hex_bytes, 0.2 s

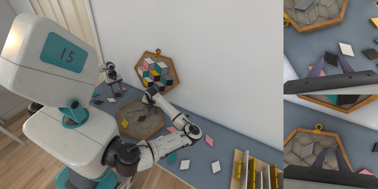R 85 794 598, 9 97 23, 93 0 -37, 43. L -203 817 787, 13 97 -20, -85 0 -52, 59. Base. Camera 834, 0 72 69, 100 0 0

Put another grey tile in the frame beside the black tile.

8008008007FC80180E8C67FE800806800800800AE8800800800
